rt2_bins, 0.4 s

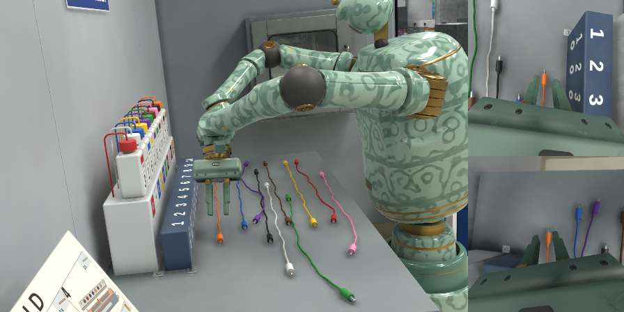R 604 -275 73, 15 -48 -87, -96 -28 -1, 26. L 590 259 74, 8 49 -87, 99 -15 0, 26. Base. Camera 552 1420 504, -1 -97 -25, -100 3 -9

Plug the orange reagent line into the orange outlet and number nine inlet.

0 129 127 122 128 129 129 195 128 127 122 128 129 134 195 128 128 128
